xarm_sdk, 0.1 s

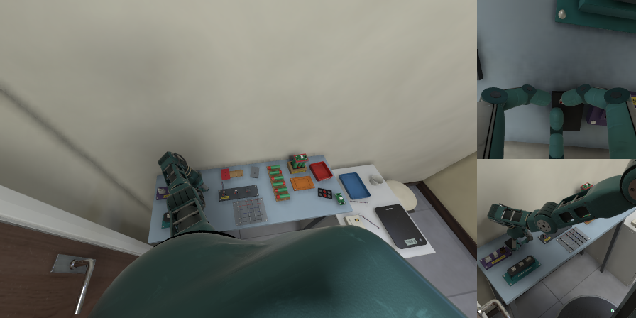R 518 -84 14, 0 0 -100, 76 65 0, 18, tips 0 -17 136, 15 9 136, -15 9 137. Base. Head -35 55. Camera 88 -42 824, 47 -33 -82, -57 -82 0
arm.set_servo_cartesian([517.8, -84.4, 14.4, -179.9, 0.0, 130.9])
arm.set_gripper_position(104)
arm.move_thumb(0.0, -17.4, 136.2)
arm.move_index(14.9, 8.6, 136.3)
arm.move_middle(-15.1, 8.7, 136.6)
base.move(0.0, 0.0, 0.0)
head.move(-34.9, 55.0)

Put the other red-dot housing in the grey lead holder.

arm.set_servo_cartesian([516.5, -84.7, 6.3, -179.9, 0.2, 131.1])
arm.set_gripper_position(105)
arm.move_thumb(0.0, -17.1, 136.2)
arm.move_index(14.3, 8.2, 135.8)
arm.move_middle(-14.6, 8.5, 136.5)
